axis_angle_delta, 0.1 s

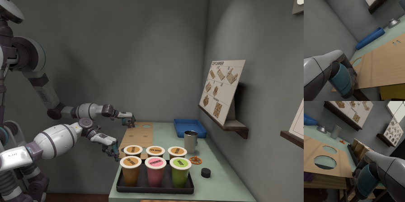R 619 -113 807, 33 -15 -93, 82 -45 36, 0, tips 30 54 100, 25 63 155, 8 54 93. L 688 382 812, 37 22 -90, -86 -29 -42, 0, tips 30 -55 100, 25 -67 156, 8 -55 93. Base. Camera 764 -992 1335, 6 97 -22, 100 -6 2

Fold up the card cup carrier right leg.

right position: 0.3 0.8 1.1; rotation: 0.96 -0.26 0.02 1.3; thumb: 0.1 0.0 0.0; index: 0.1 -0.5 -0.1; middle: 0.0 0.0 0.0
left position: 0.1 -0.8 -1.8; rotation: -0.37 0.85 -0.36 1.6; thumb: 0.0 0.0 0.0; index: 0.2 1.1 -0.2; middle: 0.0 0.0 0.0
base: 0.0 0.0 0.0
